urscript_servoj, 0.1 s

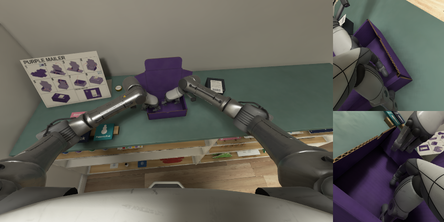R joints 47 23 -52 73 79 -58 -65, 661 -28 7, 17 5 -98, -18 98 2, 30, tips 15 19 122, 16 83 123, 7 47 80, -11 43 71. L joints 36 32 -49 102 52 -73 -26, 584 104 44, 9 24 -97, -14 96 22, 21, tips 15 -24 122, 17 -75 123, 7 -47 76, -11 -44 68. Torso joints 866. Base. Head 0 55. Camera 124 -1 704, 57 0 -82, 0 -100 0
servoj([0.8122, 0.4094, -0.9083, 1.2716, 1.3806, -1.0182, -1.1386]) # right
rq_move(182) # right
set_thumb([0.015, 0.019, 0.122]) # right
set_index([0.016, 0.083, 0.123]) # right
set_middle([0.007, 0.047, 0.080]) # right
set_ring([-0.011, 0.043, 0.071]) # right
servoj([0.6216, 0.5662, -0.8625, 1.7805, 0.9158, -1.2712, -0.4605]) # left
rq_move(204) # left
set_thumb([0.015, -0.024, 0.122]) # left
set_index([0.017, -0.075, 0.123]) # left
set_middle([0.007, -0.047, 0.076]) # left
set_ring([-0.011, -0.044, 0.068]) # left
set_torso([0.866])
set_base([0.000, 0.000, 0.0000])
set_head([0.0005, 0.9629])

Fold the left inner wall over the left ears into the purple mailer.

servoj([0.8074, 0.3947, -0.9073, 1.2353, 1.3961, -1.0109, -1.1712]) # right
rq_move(187) # right
set_thumb([0.015, 0.021, 0.124]) # right
set_index([0.015, 0.084, 0.125]) # right
set_ring([-0.011, 0.043, 0.070]) # right
servoj([0.6261, 0.5653, -0.8701, 1.7659, 0.9105, -1.2747, -0.4653]) # left
rq_move(216) # left
set_thumb([0.015, -0.027, 0.122]) # left
set_index([0.018, -0.070, 0.122]) # left
set_torso([0.865])
